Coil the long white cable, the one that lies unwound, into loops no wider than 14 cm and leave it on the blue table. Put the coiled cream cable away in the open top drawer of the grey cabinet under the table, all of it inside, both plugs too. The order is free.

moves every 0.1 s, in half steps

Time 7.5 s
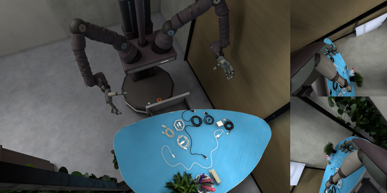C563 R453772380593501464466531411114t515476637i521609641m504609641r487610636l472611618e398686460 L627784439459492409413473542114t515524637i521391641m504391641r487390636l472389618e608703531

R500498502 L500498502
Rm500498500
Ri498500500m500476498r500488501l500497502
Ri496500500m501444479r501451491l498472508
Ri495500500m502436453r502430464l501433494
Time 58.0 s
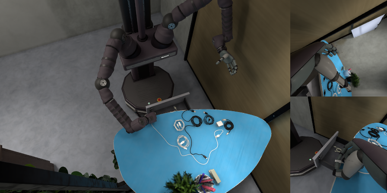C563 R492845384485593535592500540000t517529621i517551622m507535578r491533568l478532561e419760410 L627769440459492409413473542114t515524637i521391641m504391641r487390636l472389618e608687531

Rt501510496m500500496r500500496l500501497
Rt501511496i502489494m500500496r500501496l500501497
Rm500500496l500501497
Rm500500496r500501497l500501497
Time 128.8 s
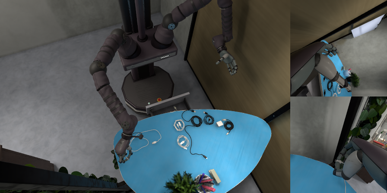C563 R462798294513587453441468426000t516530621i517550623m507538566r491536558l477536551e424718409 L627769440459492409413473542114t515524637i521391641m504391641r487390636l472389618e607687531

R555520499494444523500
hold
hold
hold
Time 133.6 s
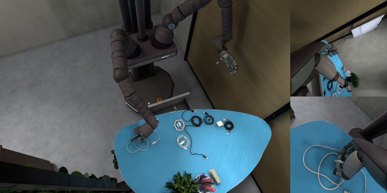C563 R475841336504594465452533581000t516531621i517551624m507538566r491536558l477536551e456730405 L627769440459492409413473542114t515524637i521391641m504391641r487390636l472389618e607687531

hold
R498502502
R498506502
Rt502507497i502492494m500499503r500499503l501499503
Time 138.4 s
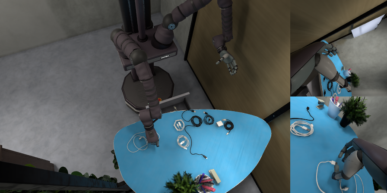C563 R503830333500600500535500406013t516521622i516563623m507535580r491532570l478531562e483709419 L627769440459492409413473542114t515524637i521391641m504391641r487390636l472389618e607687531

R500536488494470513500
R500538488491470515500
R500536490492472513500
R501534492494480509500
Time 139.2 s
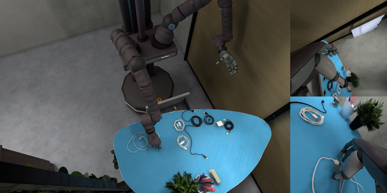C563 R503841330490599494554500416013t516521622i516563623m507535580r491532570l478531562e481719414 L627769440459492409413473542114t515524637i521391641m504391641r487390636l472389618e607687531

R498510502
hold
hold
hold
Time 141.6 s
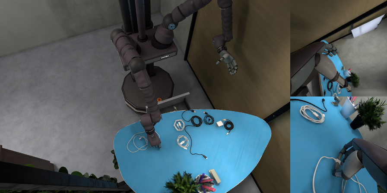C563 R502843330490599494554500416001t517528621i517554623m507535572r491533563l478533557e480720414 L627769440459492409413473542114t515524637i521391641m504391641r487390636l472389618e607687531

Rm500500496r500501497l500501497
R498500502
Rm500501497r500501497l500501497
hold
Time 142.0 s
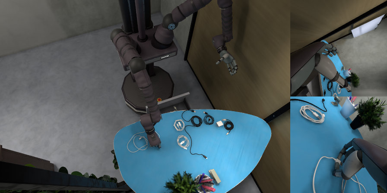C563 R502843330490599494554500416001t517528621i517554623m507535568r491534560l478535553e480720414 L627769440459492409413473542114t515524637i521391641m504391641r487390636l472389618e607687531

hold
Rm500502499r500502499l499501500
hold
hold
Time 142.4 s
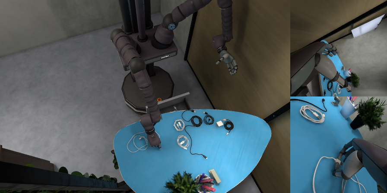C563 R502843330490599494554500416002t517528621i517554623m507537566r491536558l477536552e480720414 L627769440459492409413473542114t515524637i521391641m504391641r487390636l472389618e607687531

R498490500
R498480502
R498466502499498496500
R497456504497498491500
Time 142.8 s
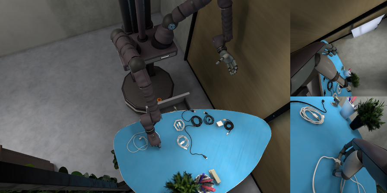C563 R503841330491599494554500416003t517528622i517554623m507538566r491537558l477536552e480718414 L627769439459492409413473542114t515524637i521391641m504391641r487390636l472389618e607687531

R492438511497496483500
R487418516494494477500
R478396525490492474500
R472380534488490476500
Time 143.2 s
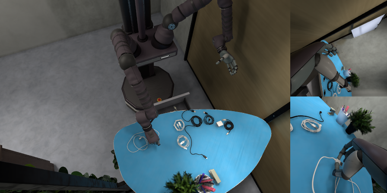C563 R501830332501600490556492417003t517528622i517554623m507538566r491537558l477536552e465707413 L627769439459492409413473542114t515524637i521391641m504391641r487390636l472389618e607687531

R467372539487490478500
R465372541485492481500
R459374538485494483500
R452378535482498485500
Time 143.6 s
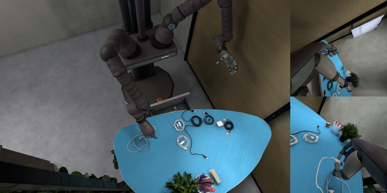C563 R497810338512598482558479421003t517528622i517554623m507538566r491537558l477536552e443692418 L627769440459492409413473542114t515524637i521391641m504391641r487390636l472389618e607687531

R439382526482506489500
R426388518481512491500
R421392513481518491500
R416396508481520491500
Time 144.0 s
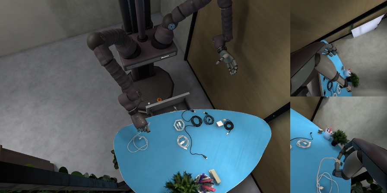C563 R487791341517594471552467421003t517528622i517554623m507538566r491537558l477536552e429681428 L627769440459492409413473542114t515524637i521391641m504391641r487390636l472389618e607687531

R416396506483524491500
R414398504483526491500
R415398500483530491500
R412400496483534491500
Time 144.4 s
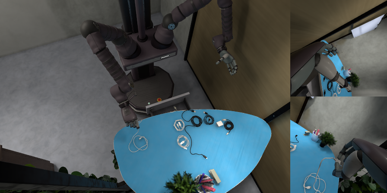C563 R473774341516590460539457419003t517528622i517554623m507538566r491537558l477536552e422672441 L627769440459492409413473542114t515524637i521391641m504391641r487390636l472389618e607687531

R412400492483536491500
R413402488481538491500
R413402486479540491500
R415404486480542489500
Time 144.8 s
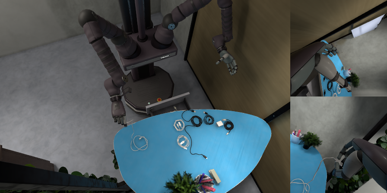C563 R459758338511585448519447418003t517528622i517554623m507538566r491537558l477536552e421665451 L627769440459492409413473542114t515524637i521391641m504391641r487390636l472389618e607687531

R419412487480542489500
R429422488482540489500
R443438491485534491500
R458454495489526494500
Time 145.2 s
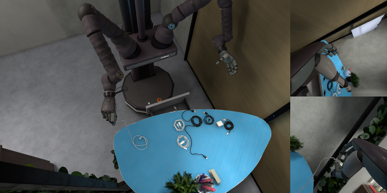C563 R447745336504578438498438422003t517528622i517554623m507538566r491537558l477536552e420662458 L627769440459492409413473542114t515524637i521391641m504391641r487390636l472389618e607687531

R474472498492516497500
hold
hold
hold
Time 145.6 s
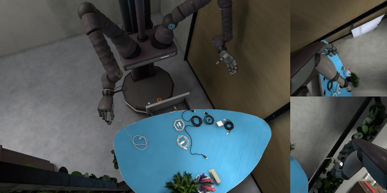C563 R444742335500576435492435424003t517528622i517554623m507538566r491537558l477536552e420662459 L627769439459492409413473542114t515524637i521391641m504391641r487390636l472389618e607687531

R498498502
hold
hold
hold
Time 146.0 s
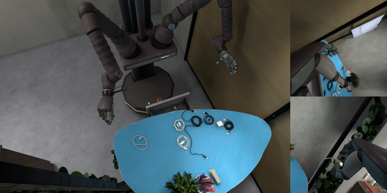C563 R444742335500576435492435424003t517528622i517554623m507538566r491537558l477536552e420662459 L627769440459492409413473542114t515524637i521391641m504391641r487390636l472389618e607687531

hold
hold
hold
hold
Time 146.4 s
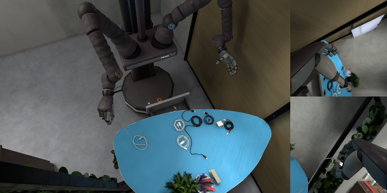C563 R444742335500576435492435424003t517528622i517554623m507538566r491537558l477536552e420662459 L627769440459492409413473542114t515524637i521391641m504391641r487390636l472389618e607687531

hold
R503504519501512492500
R510510538501526484500
R522518562502544476500
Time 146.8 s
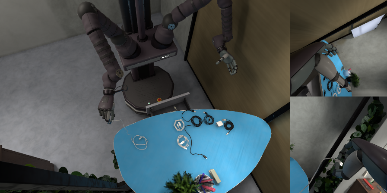C563 R445742337500576435485436425003t517528622i517554623m507538566r491537558l477536552e420661459 L627769439459492409413473542114t515524637i521391641m504391641r487390636l472389618e607687531

R533524582507554473500
R550532593510552473500
R565536598514542474500
R578538592516532476500
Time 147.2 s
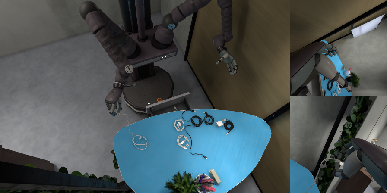C563 R452747350494579439456443431003t517528622i517554623m507538566r491537558l477536552e424661459 L627769440459492409413473542114t515524637i521391641m504391641r487390636l472389618e607687531

R592538582518526477500e525506470
R603538566518524475500
R612538549519524473500
R617538529517526470500
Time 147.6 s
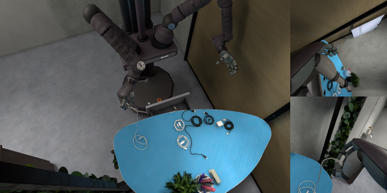C563 R468753362497585447439456434003t517528622i517554623m507538566r491537558l477536552e428662453 L627769440459492409413473542114t515524637i521391641m504391641r487390636l472389618e607687531

R620538512515528468500
R619538491516530464500
R616538474514532464500
R609538455512534462500
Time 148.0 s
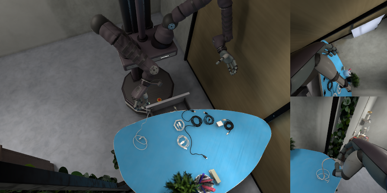C563 R488760362505589454423474442003t517528622i517554623m507538566r491537558l477536552e438668440 L627769439459492409413473541114t515524637i521391641m504391641r487390636l472389618e607687531

R601538440510536461500
R588540423509540459500
R576540409505542460500
R559540398503544460500
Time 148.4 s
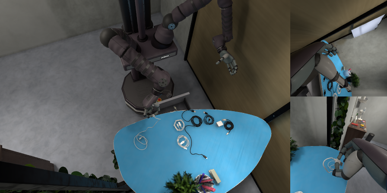C563 R504766350515589456408495460003t517528622i517554623m507538566r491537558l477536552e449680427 L627769440459492409413473541114t515524637i521391641m504391641r487390636l472389618e607687531

R542540389501546460500
R521540384499546459500
R502542379497548459500
R481542379496550461500
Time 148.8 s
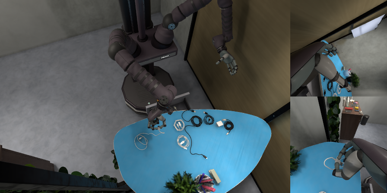C563 R510773332522585452403516485003t517528622i517554623m507538566r491537558l477536552e457694417 L627769440459492409413473541114t515524637i521391641m504391641r487390636l472389618e607687531

R462542384494550463500
R443542391494550465500
R425542401494552465500
R411542414496554465500
